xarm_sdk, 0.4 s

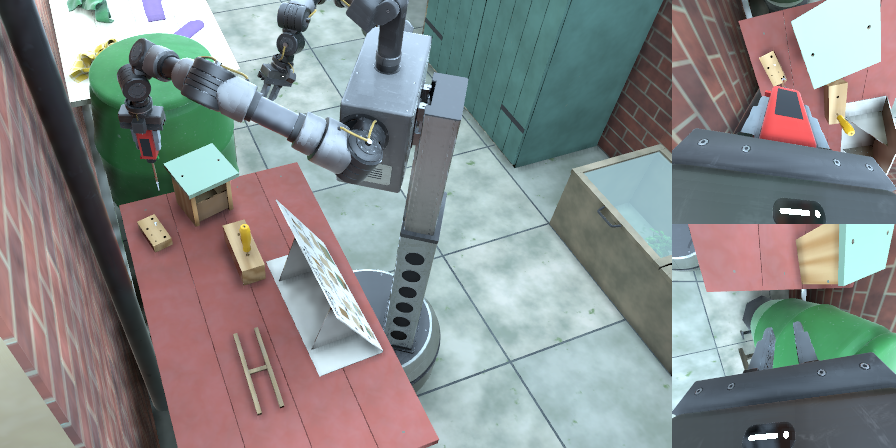R 454 -196 259, 31 37 -88, 56 67 48, 27. L 659 201 365, 1 0 -100, -98 -20 -1, 42. Base. Camera -110 1382 1576, 13 -65 -75, -97 -23 4
right.set_servo_cartesian([453.6, -196.4, 259.0, 151.1, 0.2, 139.7])
right.set_gripper_position(206)
left.set_servo_cartesian([659.2, 200.6, 365.3, -179.7, 0.2, -78.3])
left.set_gripper_position(323)
base.move(0.0, 0.0, 0.0)

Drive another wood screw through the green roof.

right.set_servo_cartesian([453.7, -196.3, 259.2, 151.1, 0.2, 139.7])
left.set_servo_cartesian([623.3, 133.1, 386.7, -180.1, 0.4, -84.7])
left.set_gripper_position(246)
